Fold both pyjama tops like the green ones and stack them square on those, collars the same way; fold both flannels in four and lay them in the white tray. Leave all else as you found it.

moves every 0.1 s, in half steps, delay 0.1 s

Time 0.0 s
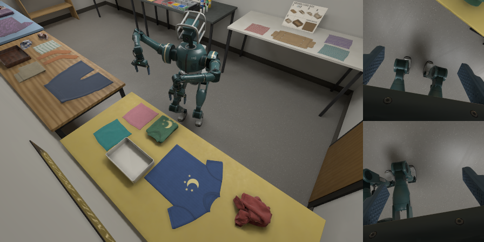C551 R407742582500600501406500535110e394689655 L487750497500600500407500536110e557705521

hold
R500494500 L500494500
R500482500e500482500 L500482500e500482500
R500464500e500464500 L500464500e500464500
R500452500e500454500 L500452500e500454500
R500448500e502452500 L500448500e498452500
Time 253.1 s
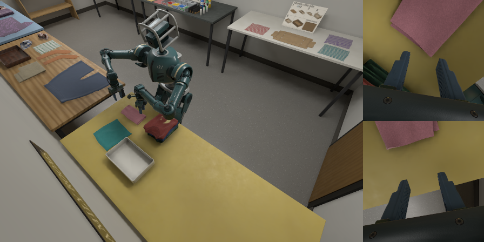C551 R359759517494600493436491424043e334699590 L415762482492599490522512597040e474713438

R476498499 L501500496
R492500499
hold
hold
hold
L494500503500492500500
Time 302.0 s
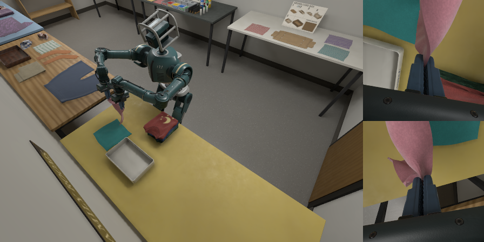C551 R359728485489598486439482423004e338683563 L390727459489598487564517575003e465689441

hold
hold
hold
hold
hold
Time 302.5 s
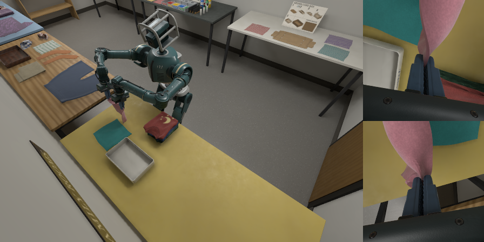C551 R359728485489598486439482423004e338683563 L390727459489598487564517575003e465689441

hold
hold
hold
hold
hold
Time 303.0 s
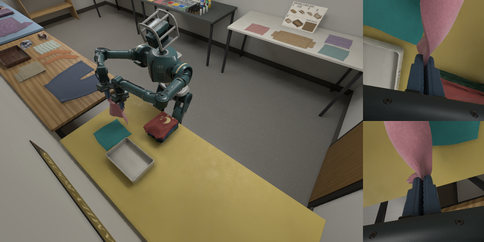C551 R359728485489598486439482423004e338683563 L390727459489598487564517575003e465689441

hold
hold
hold
hold
hold
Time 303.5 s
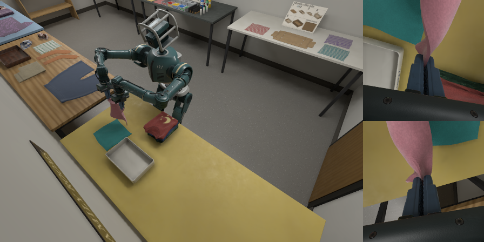C551 R359728485489598486439482423004e338683563 L390727459489598487564517575003e465689441

hold
hold
hold
hold
hold
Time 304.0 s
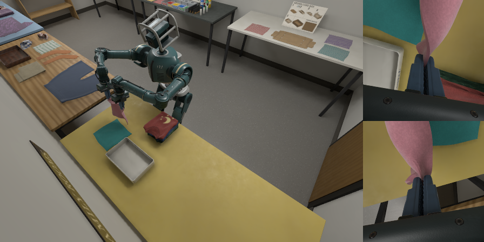C551 R359728485489598486439482423004e338683563 L390727459489598487564517575003e465689441

hold
hold
hold
hold
hold
